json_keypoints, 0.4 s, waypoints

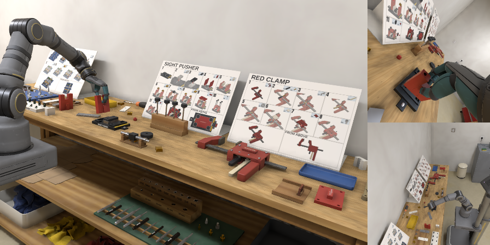R 481 14 95, -3 -19 -98, 7 -98 19, 11, tips 13 27 104, 20 51 105, 6 51 105. Base. Camera -452 -1025 422, 81 52 -28, 56 -83 7
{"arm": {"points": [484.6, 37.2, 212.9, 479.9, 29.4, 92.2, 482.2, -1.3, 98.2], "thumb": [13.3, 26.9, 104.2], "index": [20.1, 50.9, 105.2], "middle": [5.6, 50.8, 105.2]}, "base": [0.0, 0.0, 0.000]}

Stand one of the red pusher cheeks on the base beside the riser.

{"arm": {"points": [480.3, 28.0, 197.2, 474.2, 12.7, 77.9, 473.9, -6.8, 82.1], "thumb": [14.0, 39.0, 100.0], "index": [18.9, 44.3, 103.1], "middle": [5.1, 44.0, 102.3]}, "base": [0.0, -0.2, 0.000]}
